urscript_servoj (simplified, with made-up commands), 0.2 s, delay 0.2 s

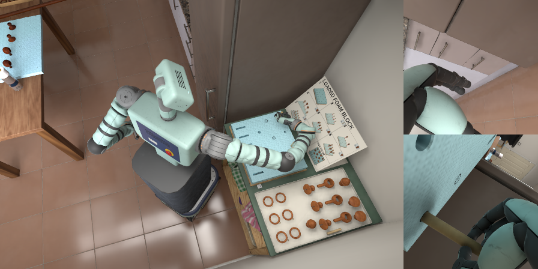R joints 36 71 -51 66 -37 83 -32, 507 -364 938, 77 55 -33, -57 82 2, 2, tips 15 28 90, 15 47 92, 6 37 55. L joints -57 17 0 109 6 0 -6, 83 383 693, 17 29 -94, -98 8 -16, 81, tips 13 10 103, 18 -89 104, 3 -90 105. Torso joints 286. Base. Camera -317 -440 2216, 33 26 -91, 57 -82 -3
right: servoj([0.6346, 1.2467, -0.8921, 1.1499, -0.6399, 1.4558, -0.5573])
right: rq_move(248)
right: set_thumb([0.015, 0.028, 0.090])
right: set_index([0.015, 0.047, 0.092])
right: set_middle([0.006, 0.037, 0.055])
left: servoj([-0.9986, 0.3021, 0.0010, 1.9000, 0.1045, -0.0055, -0.1016])
left: rq_move(0)
left: set_thumb([0.013, 0.010, 0.103])
left: set_index([0.018, -0.089, 0.104])
left: set_middle([0.003, -0.090, 0.105])
set_torso([0.286])
set_base([0.000, 0.000, 0.0000])

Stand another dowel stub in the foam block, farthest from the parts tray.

right: servoj([0.6350, 1.2383, -0.8947, 1.1369, -0.6445, 1.4616, -0.5655])
right: rq_move(254)
right: set_thumb([0.016, 0.031, 0.088])
right: set_index([0.016, 0.044, 0.090])
set_base([0.000, 0.000, -0.0001])
